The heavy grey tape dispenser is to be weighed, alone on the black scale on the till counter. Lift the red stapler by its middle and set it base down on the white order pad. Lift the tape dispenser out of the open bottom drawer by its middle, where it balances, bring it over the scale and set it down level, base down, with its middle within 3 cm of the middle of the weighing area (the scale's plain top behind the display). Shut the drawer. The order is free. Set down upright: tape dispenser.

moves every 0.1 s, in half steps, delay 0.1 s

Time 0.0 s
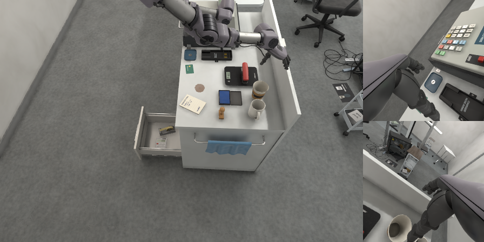C559 R613716463500600500600500493096t515488623i526605624m505606625r484606622l460602603e517640433 L535728552501600501585499447096t515512623i526395624m505394625r484394622l460398603e479659524

hold
B500505500
B499518500
B498533500
B497542500
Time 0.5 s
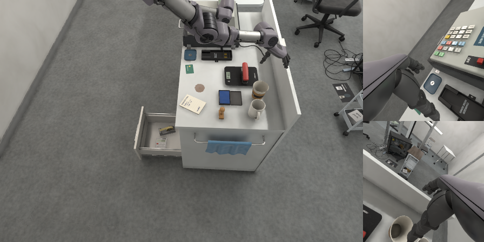C559 R613716467500600500600500493096t515488623i526605624m505606625r484606622l460602603e517640436 L535729556501600500585499447096t515512623i526395624m505394625r484394622l460398603e479659527

B497540500
B498529500
B499513500
hold
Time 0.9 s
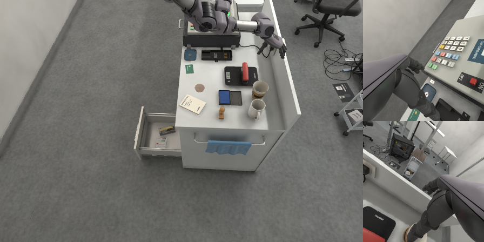C559 R613716484500600500600500493096t515488623i526605624m505606625r484606622l460602603e517640453 L535728573501600501585499447096t515512623i526395624m505394625r484394622l460398603e479659544

hold
hold
hold
hold
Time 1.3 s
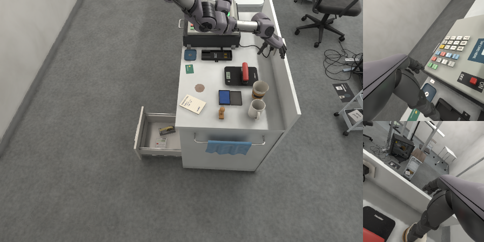C559 R613716483500600500600500493096t515488623i526605624m505606625r484606622l460602603e517640453 L535728571501600501585499447096t515512623i526395624m505394625r484394622l460398603e479659544

hold
hold
R504500480501506497500t500503501i500499500m500499500r500499500l500499500 L514500491491508497500m500501500r500501500
R506500456500510494500t500509502i500496501m500497500r500496500l501498501 L529500480479518492500t500499501i500501501m500502500r500502500l500501501
R509500432499516492500t500502501i500498501r500497500 L546498466468528487500t500496501i500502501m500501500
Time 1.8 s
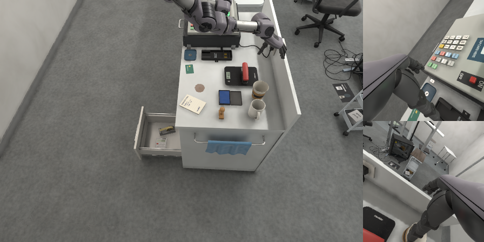C559 R613716481501600500600499491096t515488623i526605625m505606625r484606622l460602603e517640452 L536729571502600498584497445096t515512623i526395624m505394625r484394622l460398603e479659544

R509498419501520489500t500507501i499493501m500497500r500496500l501497502 L556496458461536485500t500488503i500506502m500504500r500502500l500502501
R508494405502524487500t500517503i499487502m500494501r500496500 L565490453458542482500t500497501i500501500m500501500r500502500
R503490402503524484500t500502500i500498500m500497500r500498500l500501500 L566484451460544480500m500501500l500499500
R499484401502524480500t500499499i500500499m500496500r500496500l500499500 L565476449462546475500t500502499m500501500r500502500l500502501
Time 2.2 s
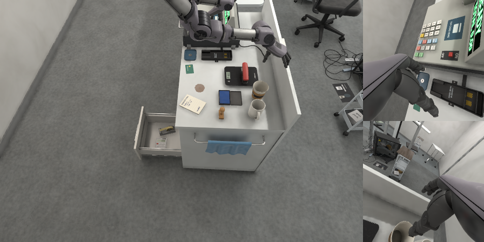C559 R615716464509600500597492477084t515499626i525596626m505602626r484601622l461598605e511645446 L548727561508595469566472430091t515504625i525399626m505397625r484397622l461400604e481659544

R495476403503526478500i500500499m500496500r500495500l501496502 L565470449463546472500t500493501i500501500m500503500r500503500l501503502
R491466410505524477500t500500499m500496500l501495502 L561464450467546471500t500499500i500498499l500501500
R487456416506524475500t500503500i500496500m500495500r500495500l501495502 L561458450469548470500t500500499i500498499m500504500r500503500l500501501
R480448429508522474500t500503500i500496500m500493500r500495500l501497501 L557454449472548467500t500502499
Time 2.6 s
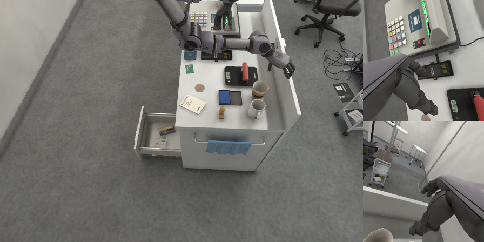C559 R615710443524597501588478459081t515499625i525594626m505596626r485595622l462594607e501652437 L562720548510581442530442424086t515503625i525404627m505399625r484400622l461403606e484659545

R475442443510520472500t500505500i500495500r501494500l501496502 L558448451475548464500t500499499m500503500r500503500l500500501
R471436457511516471500t500507500i499493500m500493500r501493500l501494501 L552446453477548463500t500499500i500496498
R469432470514514472500t500509500m500494500l502492501 L548442454481546462500t500497500m500503500r500503500l500502501
R467428484516512472500t500510500i499494500m500492500r501493500l502492500 L544438454482544460500t500492501i501495499m500502500l501503501
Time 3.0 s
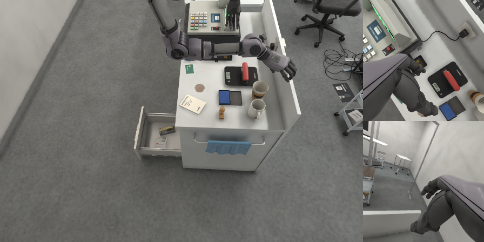C559 R610697430545589503575464444069t515505625i524588626m505589626r486588622l463588609e488657431 L575709537503566425485426434084t515503624i525405627m505403625r485403622l461403606e487658546

R464424493518512471500t500509500i500495500r501494500l501494499 L544432454484546457500t500482501i500501500m500504500r500502500
R461422503518510473500t500509500i499493500m500493500r501492500l501496498 L541430457487544456500t500499500i501495498m500502500r500502500l500502501
R461422509520508472500t500508500i499491500m500494500l501495499 L537430460489542453500t500504499i500499498m500503500r500503500l500502501
R458420512522508472500t500508500i499490500m500492500r501493500l501497500 L533426460490542451500t500507499i500500498
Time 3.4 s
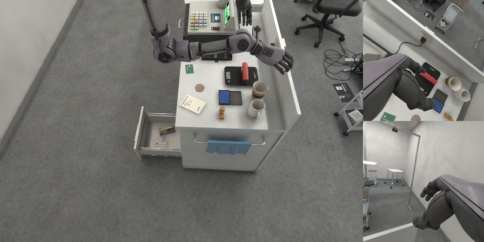C559 R604682428561579508563458434051t515515625i524581626m505581626r486581622l466577610e475659430 L583696527496558419447429452071t515492625i525406628m505406625r485405622l462406607e489658547

R454420515523506473500t500504500i499495500m500494500r501494500l501496500 L529424461492538452500t500501499i500505498m500503500r500503500l501503501
R456422515523506475500t500504500i500495500m500494500r500495500l501496500 L525422462494536449500t500494500i500498500
R458426512522506478500t500505500i499494500m500494500r500495500l501496500 L522418463495536447500t501483500i500502501m500505500r500503500l500502501
R466442511517504482500t500505500i499494500m500494500r500495500l501495500 L517422469498532448500t500499500i500503500m500502500
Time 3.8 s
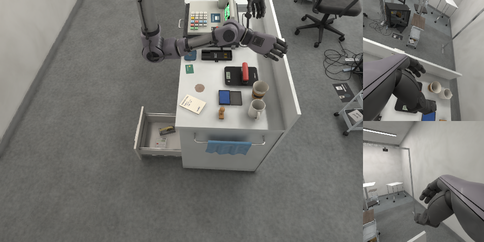C559 R593661431578561517549459423033t515523625i523571626m505572626r487572622l467572610e463659433 L590677517491555417411458482073t515496624i525406626m505409625r485409622l463410608e492657548

R473456509514502485500t500503499i500497499m500498499r501494500l501495500 L515424470498530450500m500501500r500502500l500502501
R487478504t501512497i499493498m500496499 L511438475497524459500i500500499
Rt500501500i500499500m500498500r500499500 L507454483498516469500t500503500i500503499
Rt500504499i500498500m500499500r500499500 L504476492499508484500i500503500
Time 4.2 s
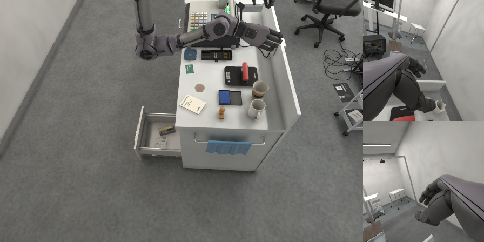C559 R588651433584551521543462418023t515528624i522565625m505567625r488566622l468567610e457659435 L593663511493557418401490502068t515493624i524409626m505412625r485411622l463411609e494657549

R500500500t500510497i500495499m500497499 L501492497
Rt499497500i500501500m500499500 L500500500
hold
Rm500501501
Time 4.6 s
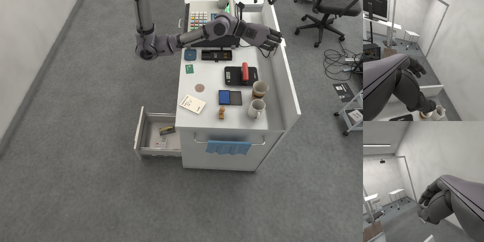C559 R588651433584550521543462418009t515537622i522560624m505563625r488565622l468566610e458659435 L594658510494557418400500507068t515495624i524412626m505412625r485411622l463412609e495657550

Rt500497501
R500502500 L500502500
R500506500e501506502 L500508500e498506501
R500514500e501514502 L500514500e500514500
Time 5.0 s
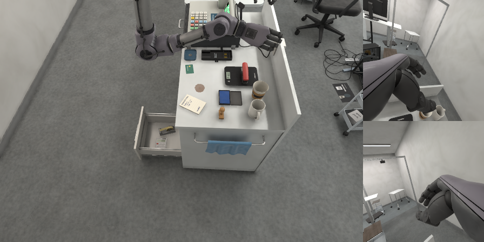C559 R588651433584551521543462418020t515529624i522564625m505564626r488565622l468566610e458659435 L594658510494557418400500507068t515495624i524412626m505412625r485411622l463412609e494657550

R500520500e501522502 L500520500e500522500
R500526500e500528500 L500526500e500528500
R500534500e500536500 L500534500e500536500
R499540498e500540500 L500540500e500542500
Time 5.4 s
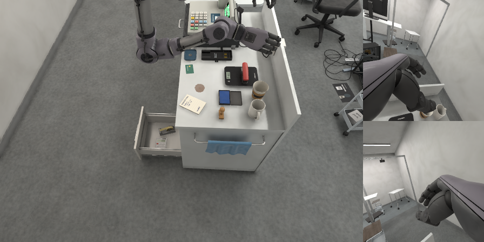C559 R588656433584550521543462418020t515529624i522564625m505564626r488565622l468566610e458663435 L594664510494557418400500507068t515495624i524412626m505412625r485411622l463412609e494661550

R499544498e498540501 L500544500e497542499
R500552500e497540503 L500550500e496542499
R500548500e499540503 L498548501e496540499
R500540500e501540502 L500540500e497540499
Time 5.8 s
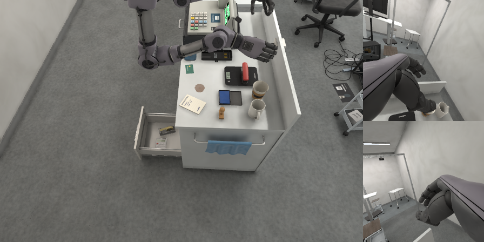C559 R588667433584550521543462418020t515529624i522564625m505564626r488565622l468566610e457672435 L594674510494557418400500507068t515495624i524412626m505412625r485411622l463412609e494670550

R500540500e501540502 L502540499e499540498
R500542500e501542502 L500542500e499542498
R500542500e500542500 L498542501e498542501
R500540500e500540500 L500540500e500540500
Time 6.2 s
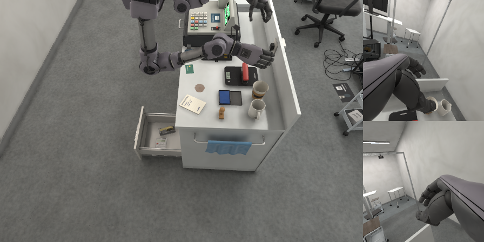C559 R588676433584551521543462418020t515529624i522564625m505564626r488565622l468566610e457681435 L594683510494557418400500507068t515495624i524412626m505412625r485411622l463412609e494679550

R500538500e501540502 L502538499e500540500
R500542500e501542502 L500540500e500542500
R500540500e500540500 L500540500e500542500
R500542500e500540500 L500542500e500540500
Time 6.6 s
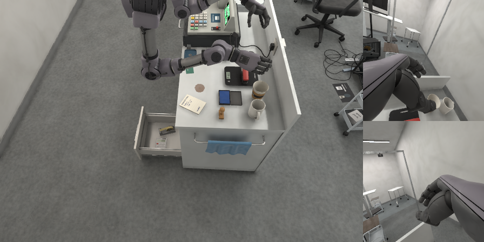C559 R588685433584551521543462418020t515529624i522564625m505564626r488565622l468566610e457690435 L594692510494557418400500507068t515495624i524412626m505412625r485411622l463412609e494688550

R500540500e500540500 L500542500e500540500
R500538500e500540500 L500538500e500540500
R500538500e501540502 L500538500e500540500
R500538500e500540500 L500538500e500540500
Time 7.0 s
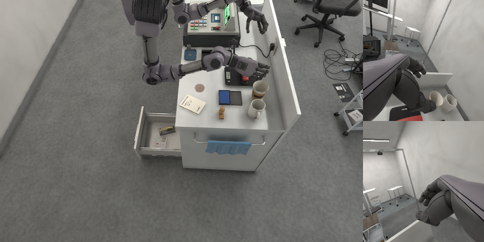C559 R588694433584551521543462418020t515529624i522564625m505564626r488565622l468566610e457699435 L594701510494557418400500507068t515495624i524412626m505412625r485411622l463412609e494697550

R500542500e500540500 L500542500e498540501
R499542498e500542500 L500542500e500542500
R499540498e500542500 L500538500e500542500
R500540500e501540502 L500540500e500540500
